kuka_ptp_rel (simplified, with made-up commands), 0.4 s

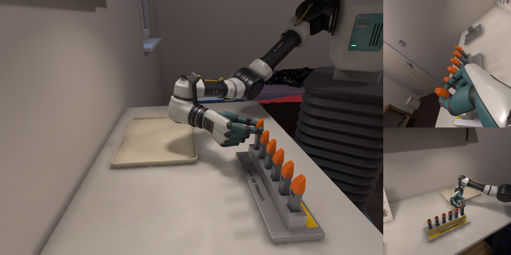R joints 44 26 64 106 -101 10, 525 -189 111, -57 81 -13, 82 57 -3, 6, tips 16 33 124, 16 62 125, 6 45 63, -10 43 56, -22 42 51. Torso joints 268. Base. Camera 1033 -25 366, -73 -53 -44, -57 82 -4

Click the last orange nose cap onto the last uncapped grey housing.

PTP_REL {A1 -0.01, A2 -0.48, A3 -1.62, A4 -0.74, A5 -0.23, A6 -1.67}
GRIP(0.0)
